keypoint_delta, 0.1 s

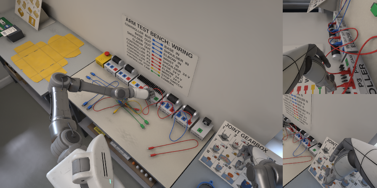R 421 935 361, -32 94 13, 37 0 93, 10, tips 17 32 122, 18 70 124, 7 47 81, -11 43 71. L 56 1140 889, 44 55 71, -89 19 41, 11, tips 16 -31 122, 18 -70 124, 7 -47 81, -11 -43 72. Base. Camera 2058, 0 79 61, 100 0 0

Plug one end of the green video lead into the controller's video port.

R500500500502500504498500496t500500500i500500500m500500499r500500500 L489472487503499497495501501t500499500i500500500m500500500r500500500 B500500500
